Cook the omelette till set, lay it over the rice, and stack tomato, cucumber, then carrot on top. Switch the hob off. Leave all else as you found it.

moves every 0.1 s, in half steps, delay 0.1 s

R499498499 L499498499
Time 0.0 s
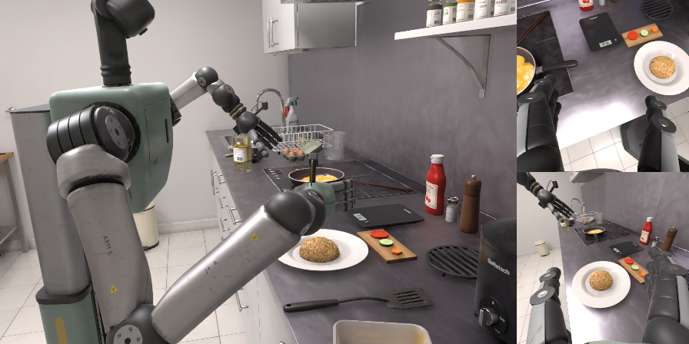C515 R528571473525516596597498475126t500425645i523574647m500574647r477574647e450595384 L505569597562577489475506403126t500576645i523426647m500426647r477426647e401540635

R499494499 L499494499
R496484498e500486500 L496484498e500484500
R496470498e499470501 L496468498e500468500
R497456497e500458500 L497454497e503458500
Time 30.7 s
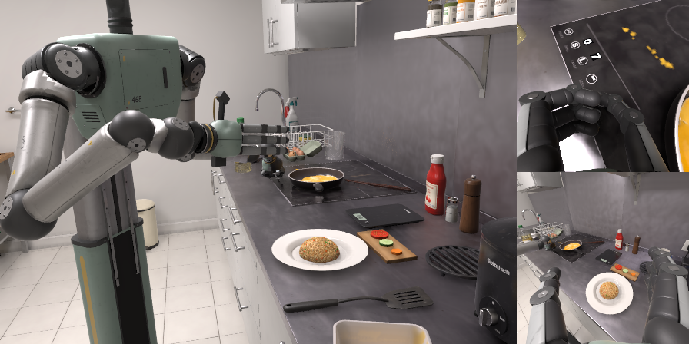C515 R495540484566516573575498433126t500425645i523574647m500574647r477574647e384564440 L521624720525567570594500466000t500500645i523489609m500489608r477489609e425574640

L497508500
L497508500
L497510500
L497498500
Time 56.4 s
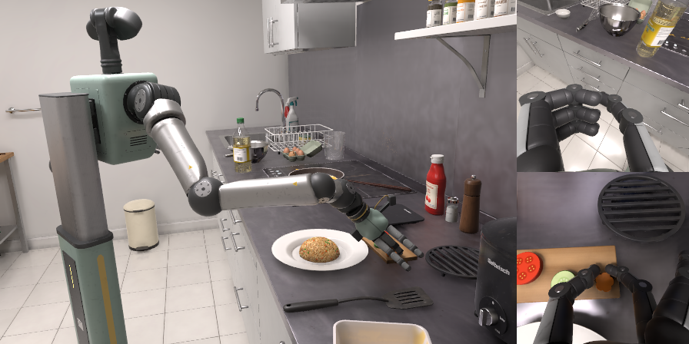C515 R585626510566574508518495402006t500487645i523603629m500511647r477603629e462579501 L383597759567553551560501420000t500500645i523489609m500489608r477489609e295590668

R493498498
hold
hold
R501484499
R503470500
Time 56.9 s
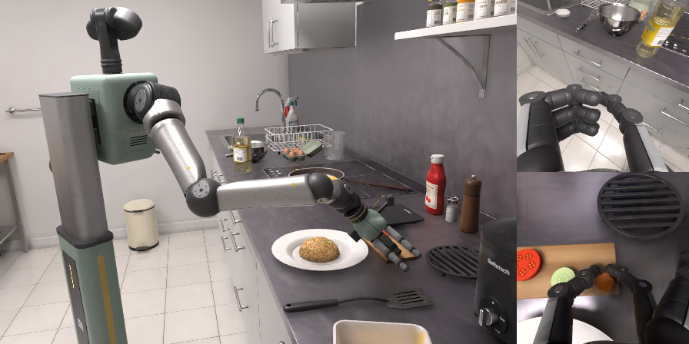C515 R584626509566574508518495402006t500487645i523603629m500511647r477603629e462579501 L383597759567553551560501420000t500500645i523489609m500489608r477489609e295590668

R500456500
R496446501
R487432512500494500500e506482486
R478422526500488500500e505480485
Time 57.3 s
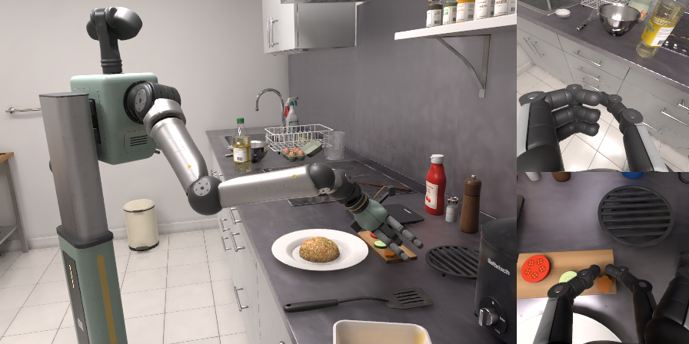C515 R585616510566574509518495402006t500487645i523603629m500511647r477603629e463576499 L383597759567553551560501420000t500500645i523489609m500489608r477489609e295590668

R466424543500482500500e503484489
R462434556500478500500
R462444556501476501500
R468454547501480501500
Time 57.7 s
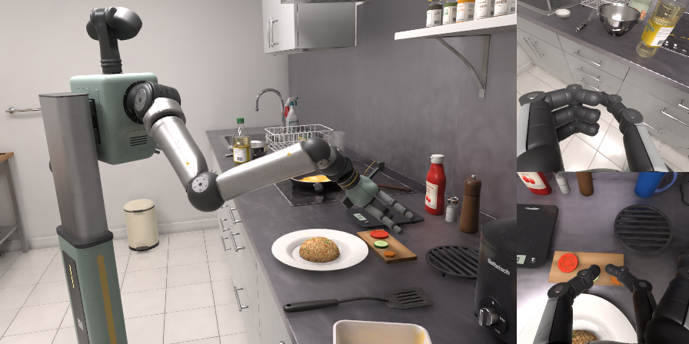C515 R579603518566574516529495405006t500487645i523603629m500511647r477603629e463574497 L383597759567553551560501420000t500500645i523489609m500489608r477489609e295590668

R478466535500486500500e505484490
R484478524500490500500e502482487
R488488511501494501500
hold
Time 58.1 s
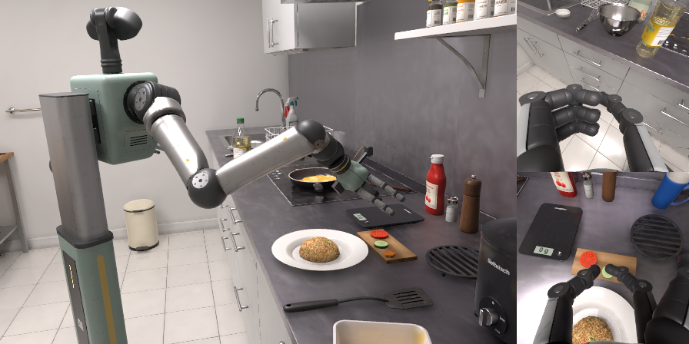C515 R574595526563574523540495408006t500487645i523603629m500511647r477603629e464571495 L383597759567553551560501420000t500500645i523489609m500489608r477489609e295590668

hold
hold
Rt500497502i500499502m500503501r500499502
Rt500483506i500492507m500516504r500492507
Rt500466507i500486510m500534505r500486510
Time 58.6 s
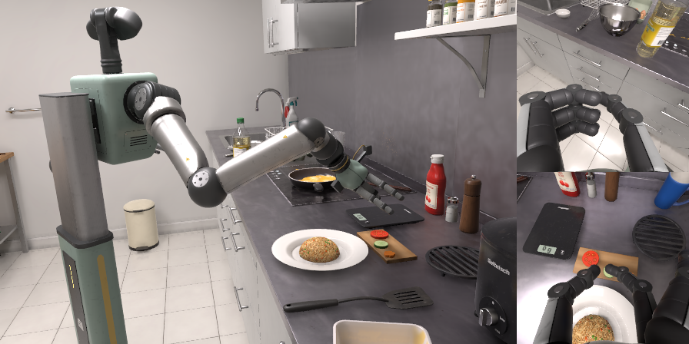C515 R574595527562574524541496409009t500485646i523602629m500513648r477602629e464571495 L383597759567553551560501420000t500500645i523489609m500489608r477489609e295590668

Rt500449501i500481512m500546502r500481512
Rt500456497i500482510m500538498r500482510
Rt500473496i500486507r500486507
Rt500483495i500490505m500517496r500490505
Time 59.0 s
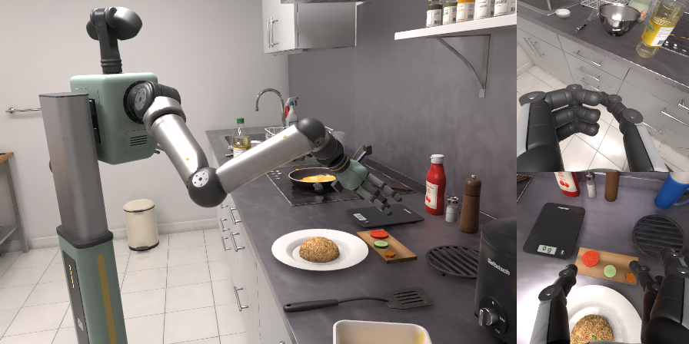C515 R574595527562574524541496409094t500443651i523584642m500555652r477584642e464571495 L383597759567553551560501420000t500500645i523489609m500489608r477489609e295590668

Rt500489496m500513497
Rm500509497
R497498508500496500500t500498498i500495501m500499499r500495501e500494494 L497492500
R492498527503492500500t500504499i500492500m500493499r500492500e499484487 L497478500
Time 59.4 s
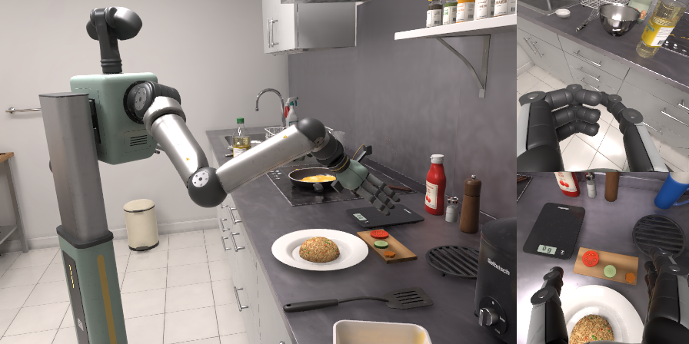C515 R574595527562574524541496409126t500427646i523574646m500572648r477574646e464571495 L383597759567553551560501420000t500500645i523489609m500489608r477489609e295590668

R489498549506488500500t500508499i500490500m500490499r500490500e500484489 L497470500
R483500569507482502500t500510499i500490499m500490499r500490499 L499472499
R481500584510478502500t500509500i500490500m500490500r500490500 L497482500
R479498597510474502500t500508500i500490500m500490500r500490500 L497492500
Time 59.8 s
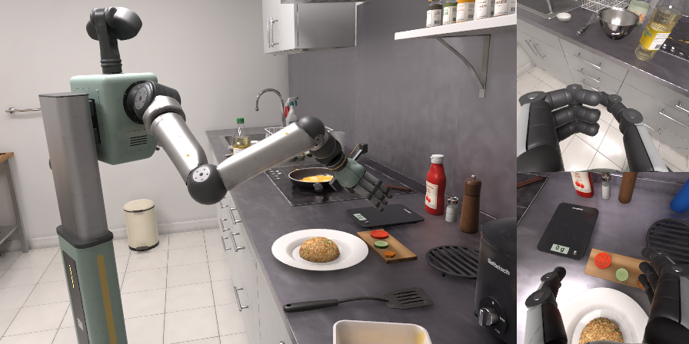C515 R572595537559574532549499413110t500434645i523563647m500562647r477563647e465568494 L383592759567553551560501420000t500500645i523489609m500489608r477489609e293588671

R476500603510472502500t500507500i500489500m500489500r500489500
R477500601513472502500t500507500i500489500m500489500r500489500
R477500601513472502500t500507499i500489500m500489500r500489500
R477498601513472502500t500508499i500489500m500489500r500489500
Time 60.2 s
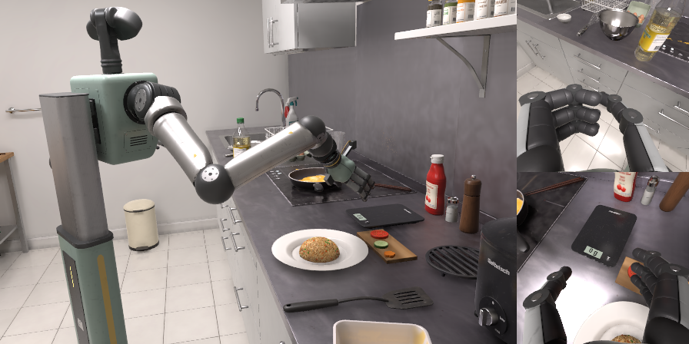C515 R567596562549571551567507426086t500444646i523548647m500547647r477548647e470570499 L383591759567553551560501420000t500500645i523489609m500489608r477489609e293588671

R477500604511472503500t500508499i500489500m500495500r500489500
R477500601511472503500t500509500i500495500m500495500r500495500
R479500600513472502500t500510500i500496500m500495500r500496500
R479500603513474502500t500510500m500496500
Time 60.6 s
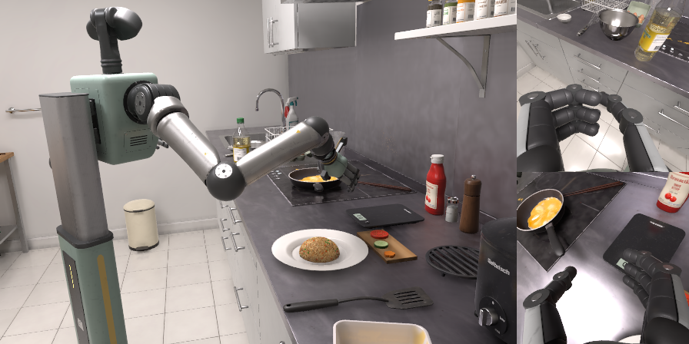C515 R562596582537568563579513440071t500451645i523538647m500540647r477538647e476569503 L383591759567553551560501420000t500500645i523489609m500489608r477489609e293588671

R479500603513474502500t500501500i500497500m500498500r500497500
R477500601511472500500t500500499m500498500
R479500603511472500500t500502500i500499500m500499500r500499500
R480500601511474503500t500501500
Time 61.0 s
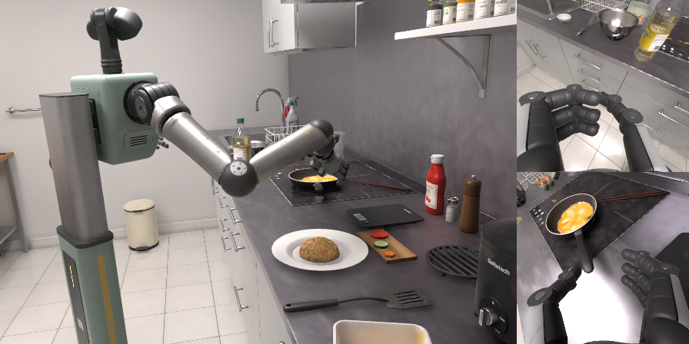C515 R558597605522562575589519458061t500457645i523536647m500536647r477536647e483571513 L383591759567553551560501420000t500500645i523489609m500489608r477489609e293588671

R480500596511476503500t500503500i500499500m500499500r500499500
R484500582510478502500t500501500i500501500m500500499r500501500
R486500563507482502500i500501500m500500499r500501500e526494545
R489498544506488500500t500502500i500499500m500499500r500499500e519486523
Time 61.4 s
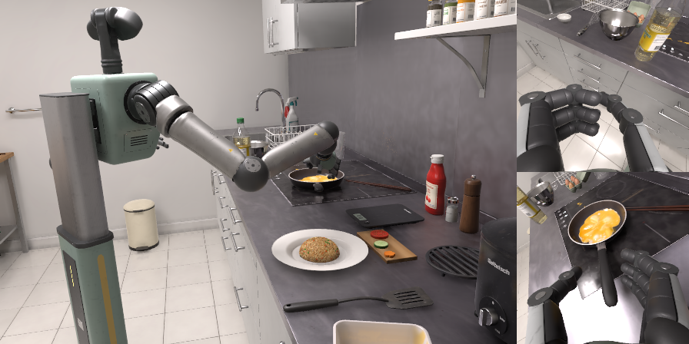C515 R553597628504556583595524479058t500459645i523535647m500535646r477535647e492571529 L383591759567553551560501420000t500500645i523489609m500489608r477489609e293588671

R494498522503494500500e511488509
Rt500502500e506494503
Rt500502500i500501500m500501500r500501500 L499498499
Rt500502500
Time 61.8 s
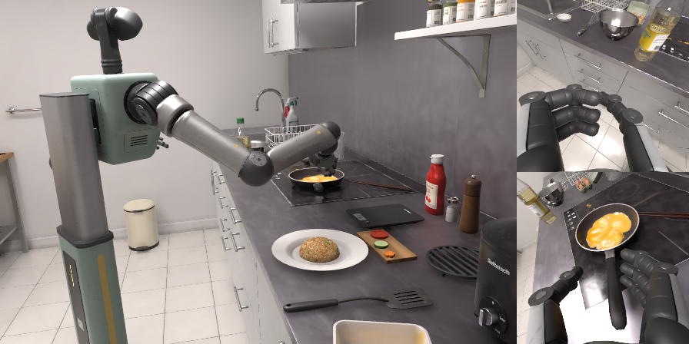C515 R552597633501555584596524483056t500461645i523535647m500534646r477535647e494569529 L383591759567553551560501420000t500500645i523489609m500489608r477489609e293588671

hold
hold
hold
hold
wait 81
